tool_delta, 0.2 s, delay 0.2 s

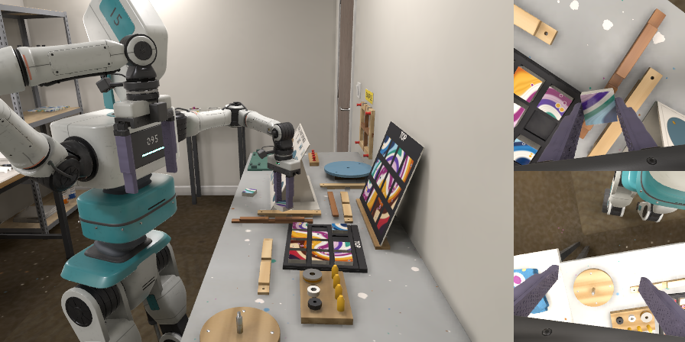R -232 264 806, 0 100 0, 39 0 92, 128. L 78 548 1322, -1 100 1, -58 -1 81, 50. Base. Camera 633, -1 31 95, 100 4 0

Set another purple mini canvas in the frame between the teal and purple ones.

R500500500500500500500 L481386498501499534494
